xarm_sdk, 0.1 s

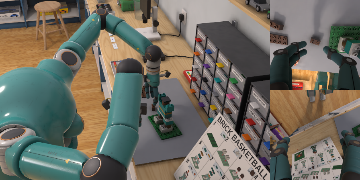R 366 -102 278, 0 1 -100, 9 100 1, 126, tips 0 -75 146, 12 74 147, -12 74 147. L 414 391 70, 1 0 -100, 37 -93 0, 41, tips 0 30 145, 12 -29 147, -12 -28 147. Base. Camera 446 -827 955, -8 82 -57, 100 9 -1
right.set_servo_cartesian([366.2, -102.0, 277.9, 179.5, 0.0, 174.7])
right.set_gripper_position(850)
right.move_thumb(0.0, -74.9, 145.6)
right.move_index(11.5, 73.6, 146.7)
right.move_middle(-11.5, 73.6, 146.7)
left.set_servo_cartesian([414.0, 391.3, 69.6, 179.9, -0.5, 22.0])
left.set_gripper_position(279)
left.move_thumb(0.0, 29.8, 145.4)
left.move_index(11.5, -29.0, 146.8)
left.move_middle(-11.5, -28.4, 146.8)
base.move(0.0, 0.0, 0.0)

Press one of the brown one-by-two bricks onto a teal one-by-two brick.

right.set_servo_cartesian([366.3, -101.9, 277.8, 179.5, 0.0, 174.7])
left.set_servo_cartesian([413.7, 389.9, 50.6, 179.9, -0.5, 21.9])
left.set_gripper_position(277)
left.move_thumb(0.0, 29.3, 145.0)
left.move_index(11.5, -28.8, 146.9)
left.move_middle(-11.5, -28.7, 146.9)
